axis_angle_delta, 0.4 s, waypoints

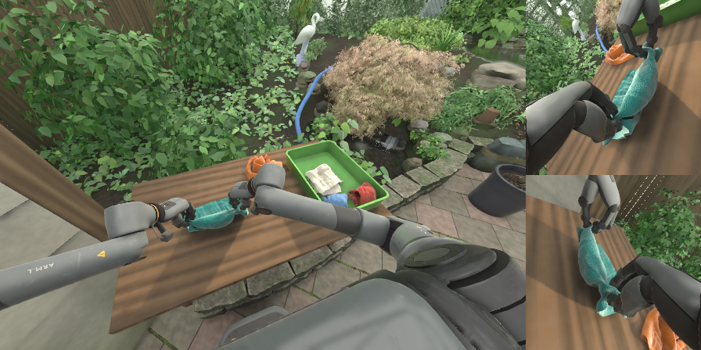R 483 -70 128, 0 0 -100, 72 70 0, 1, tips 17 45 120, 25 61 124, 6 63 124, -14 58 121. L 489 123 129, 0 0 -100, -79 62 0, 2, tips 20 -40 122, 25 -59 124, 6 -58 124, -13 -53 121. Base. Camera 126 -26 683, 64 -23 -73, -33 -94 0

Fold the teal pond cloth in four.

right position: -3.2 0.0 -2.3; rotation: -0.03 -0.17 0.99 0.9; gripper: 0.0; thumb: 0.3 1.5 -0.7; index: -0.1 -1.4 -0.5; middle: 0.0 -0.7 -0.3; ring: 0.0 0.0 0.0
left position: -3.3 0.0 -2.4; rotation: -0.07 0.57 -0.82 0.3; gripper: 0.0; thumb: 0.1 -2.1 -1.0; index: -0.1 1.5 -0.6; middle: 0.0 0.7 -0.3; ring: 0.0 -0.1 0.0
base: 0.0 0.0 0.0
